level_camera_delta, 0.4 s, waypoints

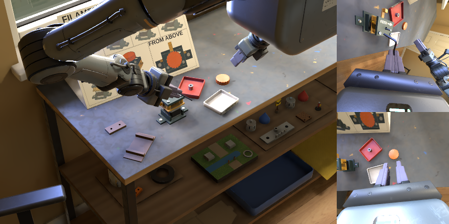R 198 1023 1424, -36 85 39, 74 0 67, 22. L 0 1005 1244, 57 63 53, 46 -78 43, 3. Base. Camera 1148, -1 66 76, 100 2 0

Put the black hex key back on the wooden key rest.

R497505504501500500540 L467514467488533582497 B500500500
